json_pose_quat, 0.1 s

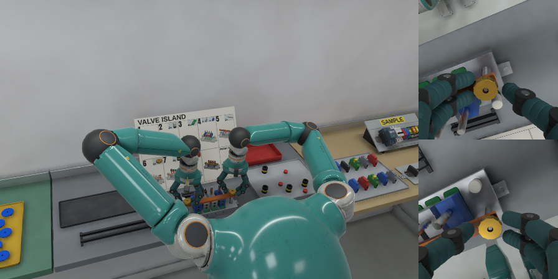R 369 -33 95, 0 0 -100, -36 -93 0, 29, tips 0 -23 146, 12 22 146, -12 23 147. L 368 144 93, 0 1 -100, 40 92 1, 29, tips 0 23 145, 12 -22 147, -12 -22 147. Base. Camera -485 438 982, 76 -32 -57, -35 -94 7
{"right": {"position": [0.369, -0.033, 0.095], "rotation": [0.000, 0.983, -0.185, -0.001], "gripper": 0.029, "thumb": [0.000, -0.023, 0.146], "index": [0.012, 0.022, 0.146], "middle": [-0.012, 0.023, 0.147]}, "left": {"position": [0.368, 0.144, 0.093], "rotation": [0.001, 0.204, 0.979, 0.003], "gripper": 0.029, "thumb": [0.000, 0.023, 0.145], "index": [0.012, -0.022, 0.147], "middle": [-0.012, -0.022, 0.147]}, "base": [0.000, 0.000, 0.000]}

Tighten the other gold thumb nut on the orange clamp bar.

{"right": {"position": [0.369, -0.032, 0.095], "rotation": [0.001, 0.982, -0.187, -0.001], "gripper": 0.019, "thumb": [0.000, -0.018, 0.146], "index": [0.012, 0.017, 0.146], "middle": [-0.012, 0.017, 0.147]}, "left": {"position": [0.367, 0.144, 0.093], "gripper": 0.020, "thumb": [0.000, 0.019, 0.145], "index": [0.012, -0.017, 0.147], "middle": [-0.012, -0.017, 0.147]}}
